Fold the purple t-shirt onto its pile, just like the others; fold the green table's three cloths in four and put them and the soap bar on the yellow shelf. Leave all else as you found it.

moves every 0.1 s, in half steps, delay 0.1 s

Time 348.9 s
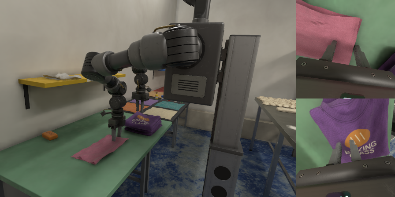C513 R490588531500600500588500452022e513487577 L460614477498600497539503592048e444511432

hold
hold
hold
hold
hold
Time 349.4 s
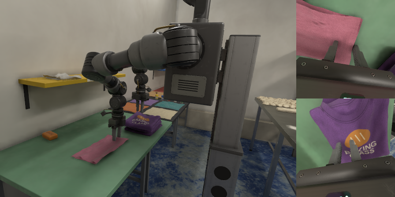C513 R490588531500600500588500452022e513487577 L460614477498600497539504592040e444511432

L498506498498500502490
hold
hold
L498506496
L498506496498500500500
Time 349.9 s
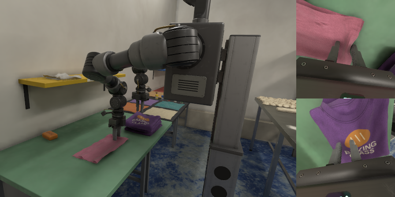C513 R490588531500600500588500452022e513487577 L460614478498600496539505592031e445511433

hold
hold
L498506496496500502490
L498506496494500503500
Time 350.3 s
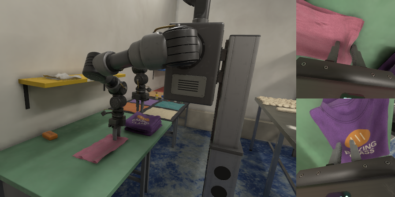C513 R490588531500600500588500452022e513487577 L460614478498600496539505592031e445511433

L498506496494500503500
hold
L497506492496500502497
hold
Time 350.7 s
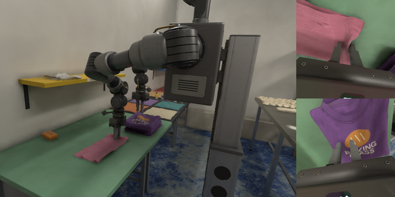C513 R490588531500600500588500452022e513487577 L460614478497600493539507592022e446511435

L497506494498500500500
hold
hold
L497506492498500502490
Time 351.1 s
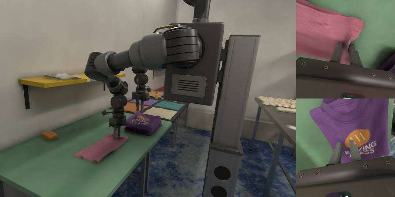C513 R490588531500600500588500452022e513487577 L460614478497600493539507592020e446511435

L497506492498500502490
L498506496498500500494
L498506498498500500494
L498506498500500500494
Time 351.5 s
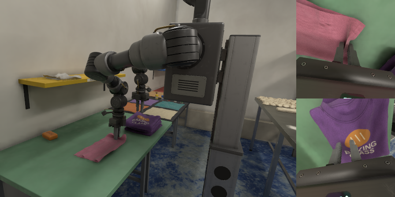C513 R490588531500600500588500452022e513487577 L460614477497600493539508592012e446511435

L498506498500500500495
hold
hold
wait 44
L497492492506500499500
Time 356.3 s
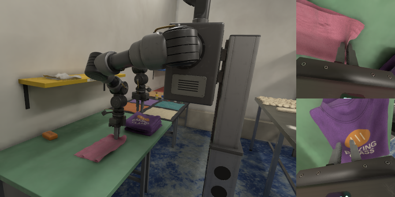C513 R490588531500600500588500452022e513487577 L460614477497600493539508592007e446511435

L493476485513500495500
L490460477519500492500
L489450473521500490500
L485444466521500490500
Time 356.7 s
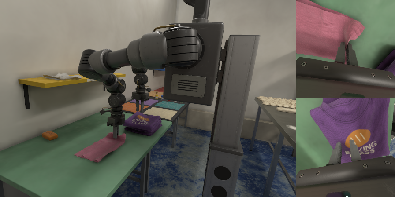C513 R489588531500600500588500452022e513487577 L459610475499600500539500592006e440508427

L485448466521500490500
L482454462521500490500
L478462456521500490500
L477470450521500492500
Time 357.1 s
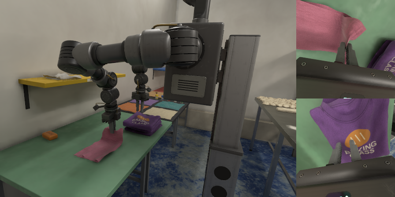C513 R490588531500600500588500452022e513487577 L455599468506599515538483591006e430502407

L477476448519500492500e481492390
L475484445519500490500e489498388
L473490445521500490500e496504379
L473500443523500490500
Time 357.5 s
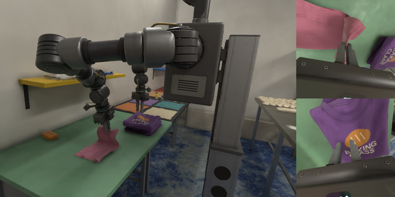C513 R489588531500600500588500452022e513487577 L450594457512595529537468587006e426500384

L475508445523500490500
L475518447523500490500
L477524450523500490490
L476530454521500490500
